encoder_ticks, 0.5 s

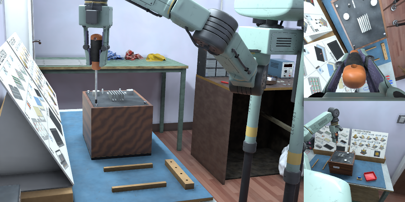R joints -49 116 73 72 69 113 80, 756 76 306, 0 0 -100, -93 36 0, 29. Torso joints 612. Base. Camera 868 1120 441, -25 -94 -24, -97 25 4
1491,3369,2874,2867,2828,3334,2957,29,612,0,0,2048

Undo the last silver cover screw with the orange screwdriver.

1474,3427,2950,2865,2756,3281,2267,0,612,0,0,2048
